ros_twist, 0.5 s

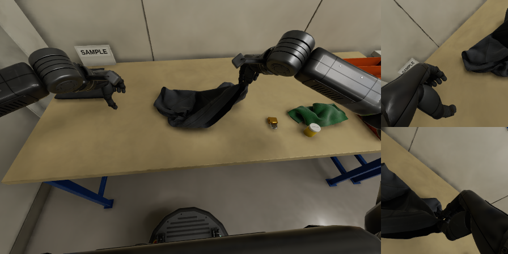R 523 -232 230, 16 0 -99, 99 1 16, 0, tips 16 34 123, 20 46 124, 3 43 124, -13 47 121, -28 49 109. L 508 212 203, 8 -2 -100, -98 16 -8, 60, tips 15 -9 124, 21 -84 125, 3 -85 125, -13 -85 122, -27 -87 109. Base. Head -5 52. Camera 82 -6 585, 59 -5 -81, -9 -100 0

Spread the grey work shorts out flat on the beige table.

right_twist: {linear: {x: 0.000, y: -0.011, z: 0.013}, angular: {x: -0.01, y: -0.01, z: 0.00}}
right_gripper: {position: 0.000}
right_thumb: {thumb_x: 0.000, thumb_y: 0.000, thumb_z: 0.000}
right_index: {index_x: 0.000, index_y: 0.000, index_z: 0.000}
right_middle: {middle_x: 0.000, middle_y: 0.000, middle_z: 0.000}
right_ring: {ring_x: 0.000, ring_y: 0.000, ring_z: 0.000}
right_little: {little_x: 0.000, little_y: 0.000, little_z: 0.000}
left_twist: {linear: {x: 0.000, y: 0.000, z: 0.000}, angular: {x: 0.00, y: 0.00, z: 0.00}}
left_gripper: {position: 0.060}
left_thumb: {thumb_x: 0.000, thumb_y: 0.000, thumb_z: 0.000}
left_index: {index_x: 0.000, index_y: 0.000, index_z: 0.000}
left_middle: {middle_x: 0.000, middle_y: 0.000, middle_z: 0.000}
left_ring: {ring_x: 0.000, ring_y: 0.000, ring_z: 0.000}
left_little: {little_x: 0.000, little_y: 0.000, little_z: 0.000}
cmd_vel: {linear: {x: 0.000, y: 0.000}, angular: {z: 0.000}}
head: {pan: 0.00, tilt: 0.00}
